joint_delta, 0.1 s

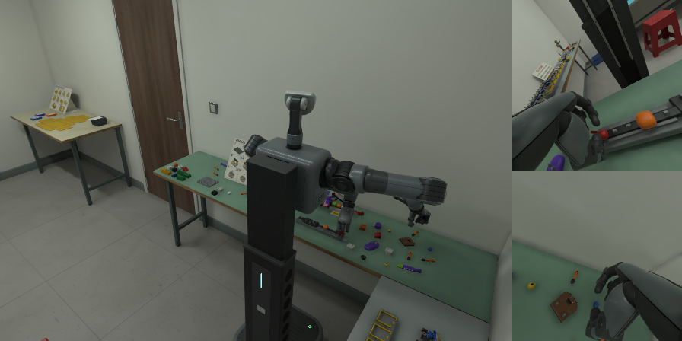R joints 24 95 -51 99 -126 36 -117, 498 -458 923, -1 0 -100, 91 -42 -1, 13, tips 17 26 107, 26 67 109, 6 44 75, -13 41 67. L joints 50 2 -72 73 84 -84 -91, 343 -144 830, 1 1 -100, 96 27 1, 4, tips 17 -32 108, 25 -60 109, 6 -44 75, -13 -40 67. Torso joints 758. Base. Camera -988 -597 1889, 70 54 -46, 61 -79 0

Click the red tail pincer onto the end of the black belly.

R500500500500500500500499t500500500i500500500m500500500r500500500 L499502500500500500499497t500500500i499505500m500500500r500500500 B500500500
